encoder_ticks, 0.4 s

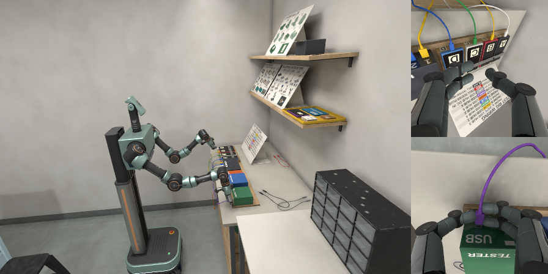R joints 44 5 59 5 -93 -99, 668 -285 852, 17 1 -98, -10 99 -1, 5, tips 0 -12 128, 12 9 130, -12 11 130. L joints 33 -7 97 -43 -99 -108, 623 333 1016, 40 57 -71, -11 80 59, 18, tips 0 18 145, 12 -17 146, -12 -17 147. Torso joints 701. Base. Camera 510 -1491 1800, 2 94 -35, 100 -5 -8
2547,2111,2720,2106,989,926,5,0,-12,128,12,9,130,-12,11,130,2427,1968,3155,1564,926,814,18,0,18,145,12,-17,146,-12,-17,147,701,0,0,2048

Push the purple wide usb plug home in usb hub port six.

2554,2109,2715,2105,992,927,0,0,-2,123,12,0,126,-12,1,125,2427,1968,3155,1564,925,814,18,0,18,145,12,-18,147,-12,-17,147,701,0,0,2048
